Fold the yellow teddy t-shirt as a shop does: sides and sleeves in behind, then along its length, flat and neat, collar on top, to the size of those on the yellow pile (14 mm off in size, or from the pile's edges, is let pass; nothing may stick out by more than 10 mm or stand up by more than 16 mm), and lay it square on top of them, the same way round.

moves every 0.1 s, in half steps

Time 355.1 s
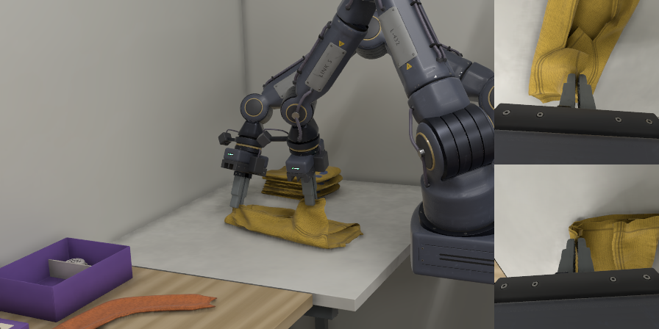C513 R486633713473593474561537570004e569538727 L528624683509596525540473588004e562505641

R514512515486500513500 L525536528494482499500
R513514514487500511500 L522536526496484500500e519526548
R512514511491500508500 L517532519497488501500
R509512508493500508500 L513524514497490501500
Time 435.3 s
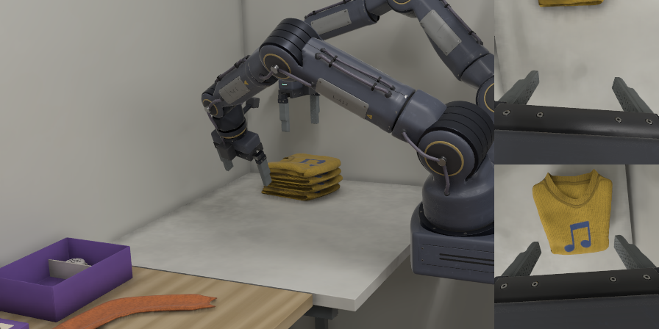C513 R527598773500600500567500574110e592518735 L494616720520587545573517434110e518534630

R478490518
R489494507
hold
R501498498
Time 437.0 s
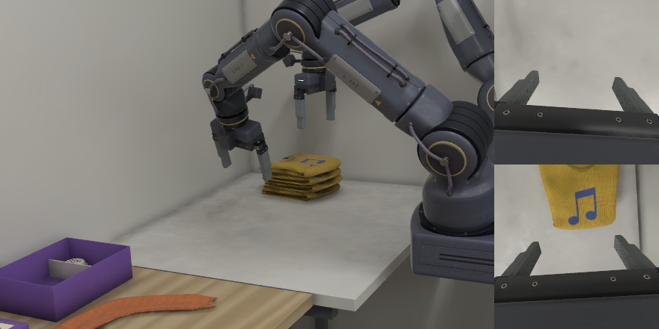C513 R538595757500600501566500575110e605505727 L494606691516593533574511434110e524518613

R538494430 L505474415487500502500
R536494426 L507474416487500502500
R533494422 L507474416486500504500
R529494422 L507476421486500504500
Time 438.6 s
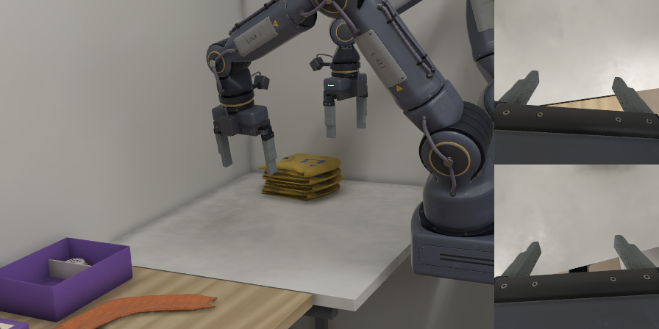C513 R552593721500600500566500575110e620496716 L495596654512598513574500433110e538505595

hold
hold
hold
hold
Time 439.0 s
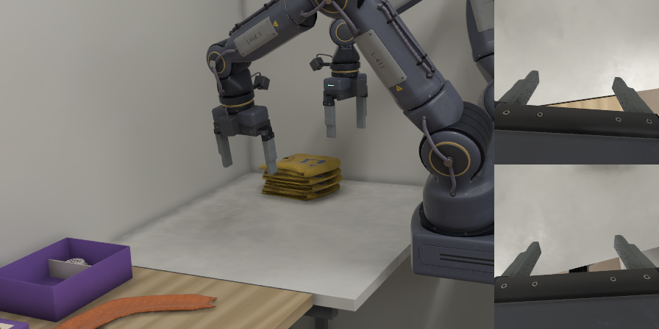C513 R552593721500600500566500575110e620496716 L495596654512598513574500433110e538505595

hold
hold
hold
hold
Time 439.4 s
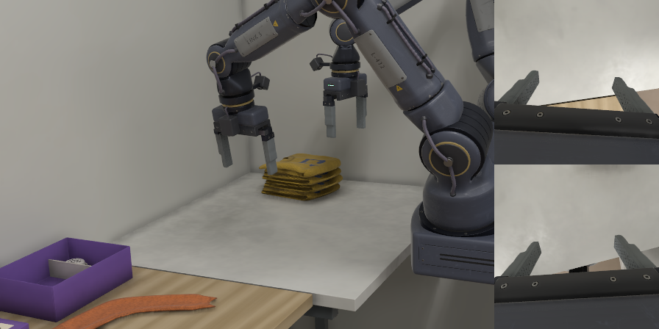C513 R552593721500600500566500575110e620496716 L495596654512598513574500433110e538505595

done
